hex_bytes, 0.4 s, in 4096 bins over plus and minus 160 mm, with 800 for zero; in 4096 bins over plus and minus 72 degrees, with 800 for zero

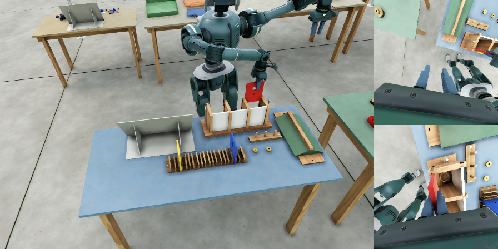R 381 946 1289, 0 100 0, 15 0 -99, 9. L 693 674 1401, 1 100 0, -99 1 -17, 30. Base. Camera 1203, -4 69 72, 100 5 0

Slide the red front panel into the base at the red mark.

7FD7FDB9C800800800FF6800800800800800800BB4800800800
